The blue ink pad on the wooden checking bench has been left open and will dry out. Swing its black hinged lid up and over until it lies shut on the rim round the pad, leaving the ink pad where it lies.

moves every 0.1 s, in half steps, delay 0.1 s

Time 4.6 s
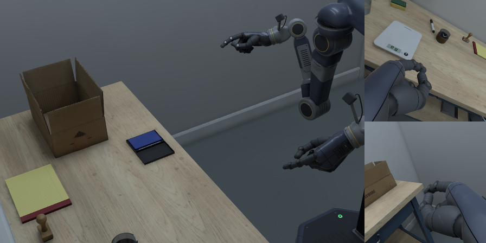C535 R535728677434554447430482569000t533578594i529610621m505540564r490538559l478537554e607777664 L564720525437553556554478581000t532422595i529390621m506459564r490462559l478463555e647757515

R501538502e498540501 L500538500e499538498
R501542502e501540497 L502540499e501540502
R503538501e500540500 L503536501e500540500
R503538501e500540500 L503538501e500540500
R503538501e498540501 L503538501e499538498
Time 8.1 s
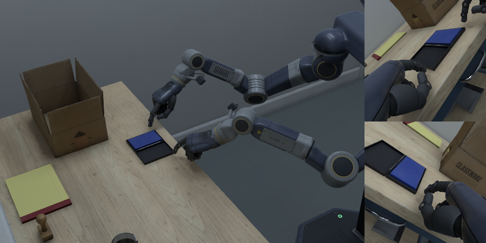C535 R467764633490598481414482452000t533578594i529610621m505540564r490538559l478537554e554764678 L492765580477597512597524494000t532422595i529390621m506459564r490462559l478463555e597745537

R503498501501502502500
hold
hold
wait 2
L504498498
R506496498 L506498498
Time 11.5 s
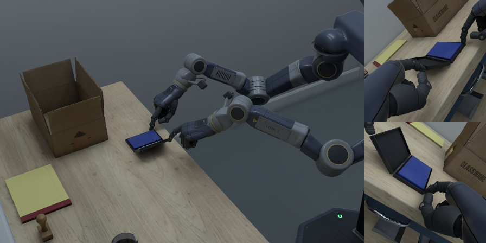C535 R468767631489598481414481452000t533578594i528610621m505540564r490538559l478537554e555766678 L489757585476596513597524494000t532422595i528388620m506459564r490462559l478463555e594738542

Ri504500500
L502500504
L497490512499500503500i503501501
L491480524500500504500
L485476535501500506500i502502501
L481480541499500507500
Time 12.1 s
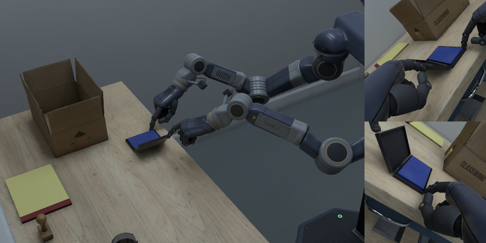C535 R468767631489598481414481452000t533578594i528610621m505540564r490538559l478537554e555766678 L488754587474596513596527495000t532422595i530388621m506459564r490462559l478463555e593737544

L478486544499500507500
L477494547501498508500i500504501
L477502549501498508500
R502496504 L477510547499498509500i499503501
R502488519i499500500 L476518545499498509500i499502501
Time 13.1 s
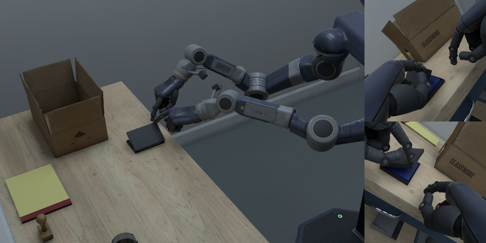C535 R469763640489598481415481452000t533578594i530610621m505540564r490538559l478537554e555764682 L475758609460591513591541497000t532422595i529390622m506459564r490462559l478463555e590735565

R516466563 L504524498
R515472555 L504518498
R510476544 L504510500
R507480532 L504506498
R507486521 L504504498
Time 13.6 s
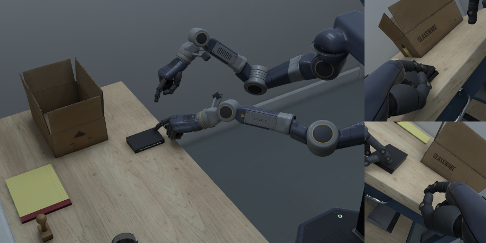C535 R473754657489598481415481452000t533578594i529610621m505540564r490538559l478537554e556760689 L475766609457590513590543497000t532422595i529390622m506459564r490462559l478463555e591739565

R506490513
L506502499
L504502500
L504502498
L504502500
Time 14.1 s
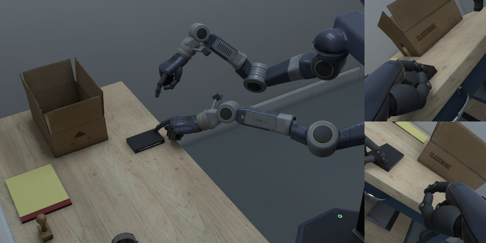C535 R473752661489598481415481451000t533578594i529610621m505540564r490538559l478537554e556759690 L475768609457589513590543497000t532422595i529390622m506459564r490462559l478463555e591739565

Li500501500
hold
Li499500500
Li499501500
L506496498i499502500
L509476496
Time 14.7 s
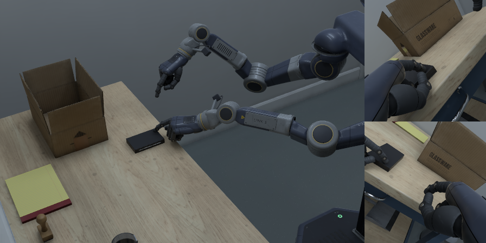C535 R473752661489598481415481452000t533578594i529610621m505540564r490538559l478537554e556759690 L475768610457589513590543497000t532422595i529389621m506459564r490462559l478463555e591739566

L517454495i500502501e497486477
L538434492e498488451
L559428486i501500500e504498433
L579434481e512508425
L589448479e514512431
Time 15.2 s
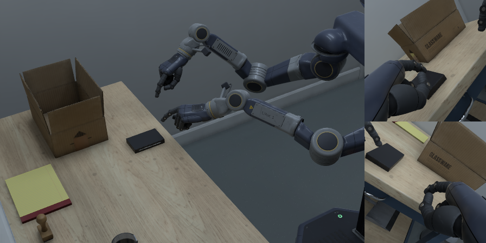C535 R473752661489598481415481451000t533578594i529610621m505540564r490538559l478537554e556759690 L484754607457589513590544497000t532422595i529391621m506459564r490462559l478463555e591738555

L583462480e516510441
L567472484
L538486492499500498500
hold
hold
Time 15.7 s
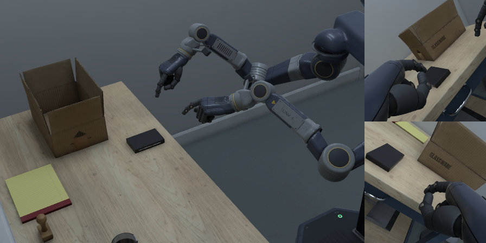C535 R473752661489598481415481451000t533578594i529610621m505540564r490538559l478537554e556759690 L500746603457589513590544498000t532422595i529391621m506459564r490462559l478463555e595741540

hold
hold
hold
L504498498
hold
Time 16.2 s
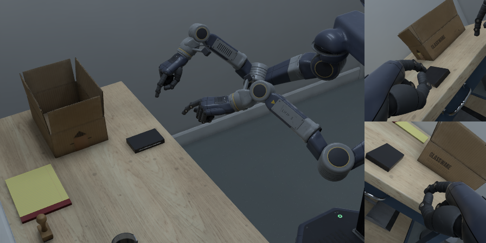C535 R473752661489598481415481451000t533578594i529610621m505540564r490538559l478537554e556759690 L500746603457590513590543497000t532422595i529391621m506459564r490462559l478463555e595741540

hold
hold
hold
hold
hold
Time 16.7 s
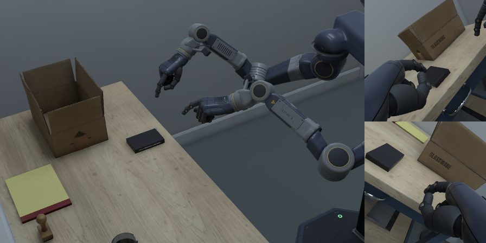C535 R473752661489598481415481452000t533578594i529610621m505540564r490538559l478537554e556759690 L500746603457590513590543497000t532422595i529391621m506459564r490462559l478463555e595741540

done
